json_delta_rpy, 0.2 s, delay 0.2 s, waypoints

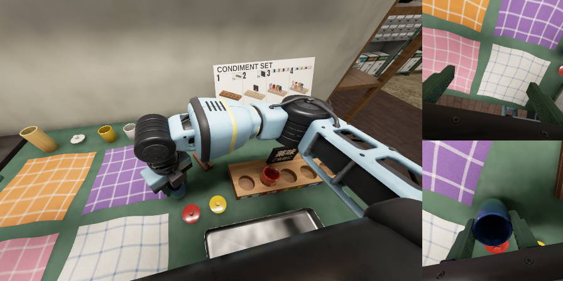R 405 49 60, 1 0 -100, 52 -86 0, 49. L 359 331 280, -1 0 -100, 0 -100 0, 110. Base. Head -12 48. Camera 207 -16 462, 65 -14 -74, -21 -98 0

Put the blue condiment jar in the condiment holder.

{"right": {"position": {"x": -6.2, "y": -29.3, "z": 60.0}, "grip": 0.41}, "left": {"position": {"x": 0.4, "y": -0.2, "z": -0.8}, "rotation": {"roll": -0.2, "pitch": -0.4, "yaw": 0.0}}, "base": {"forward": -0.4, "left": 0.6, "turn_left": 0.0}}
